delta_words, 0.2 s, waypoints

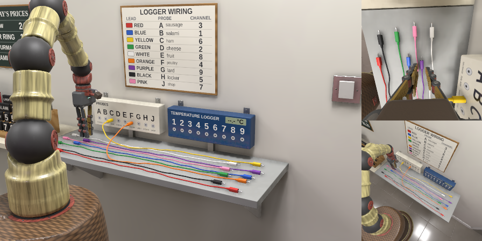R -411 502 1607, -1 100 -1, 49 1 87, 22. Base. Camera 549, -1 28 96, 100 3 0

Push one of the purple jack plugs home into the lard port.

R right 1 down 12 cw 1 B500499500
